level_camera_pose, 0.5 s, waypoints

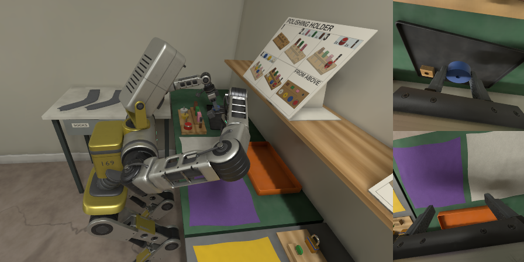R 164 475 638, 0 100 0, -22 0 98, 110. L 174 573 1174, 43 90 3, -4 -1 100, 48. Base. Camera 661, 4 55 83, 100 -8 0
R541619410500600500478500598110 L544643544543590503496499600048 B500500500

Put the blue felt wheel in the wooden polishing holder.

L507632523537591479551499586038
